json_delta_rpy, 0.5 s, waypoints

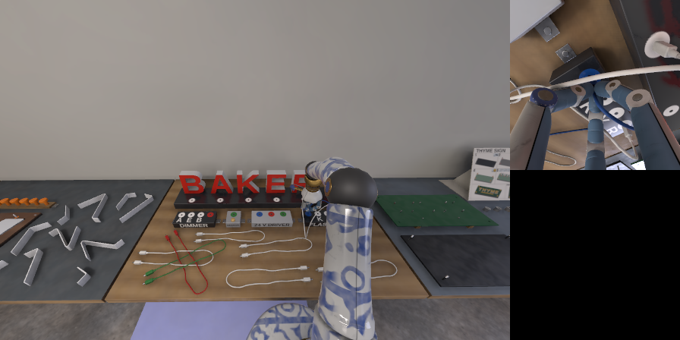R 599 -134 74, 9 -13 -99, 48 -86 16, 1, tips 0 -10 145, 8 3 147, -5 5 146. Base. Camera 28 149 715, 82 -2 -58, -2 -100 0

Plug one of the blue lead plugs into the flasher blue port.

{"arm": {"position": {"x": -2.2, "y": 2.3, "z": -7.1}, "rotation": {"roll": 0.5, "pitch": 0.5, "yaw": 0.0}, "grip": 0.04, "thumb": {"thumb_x": 0.0, "thumb_y": -7.0, "thumb_z": 1.0}, "index": {"index_x": 6.1, "index_y": 5.1, "index_z": -1.0}, "middle": {"middle_x": -8.9, "middle_y": 3.1, "middle_z": -1.0}}}
